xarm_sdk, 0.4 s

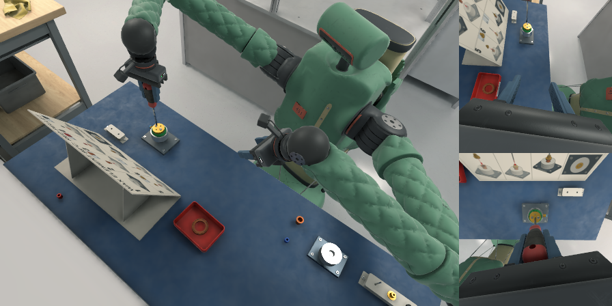R 634 -330 241, 0 0 -100, 40 -92 0, 32. L 547 30 271, 1 -66 -75, -100 -1 0, 58. Base. Camera 936 283 900, -43 -36 -82, -73 68 8
right.set_servo_cartesian([634.2, -329.8, 241.5, 179.9, -0.2, 23.8])
right.set_gripper_position(244)
left.set_servo_cartesian([547.4, 30.2, 270.6, 179.9, -41.6, -89.4])
left.set_gripper_position(449)
base.move(0.0, 0.0, 0.0)

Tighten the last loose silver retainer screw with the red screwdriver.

right.set_servo_cartesian([633.6, -332.0, 240.8, 180.0, -0.2, 24.7])
right.set_gripper_position(0)
left.set_servo_cartesian([547.5, 30.4, 270.5, 179.9, -41.7, -89.4])
